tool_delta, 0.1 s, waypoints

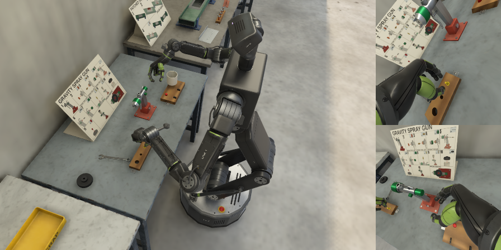R -121 1094 1244, 3 68 -73, -92 30 25, 36, tips 15 21 124, 24 72 125, 6 72 125, -10 40 66, -22 39 59. L -165 1210 871, -1 100 0, 60 1 -80, 22, tips 15 -28 124, 24 -65 125, 6 -65 126, -10 -40 66, -22 -39 59. Base. Camera 2042, 4 77 64, 100 -6 0

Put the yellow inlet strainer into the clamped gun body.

R493491493493482481499t499500500i500499500m500499500r500500499l500500500 L500500500501500500499t500499500i500501500m500501500r500500500l500500500 B500500500
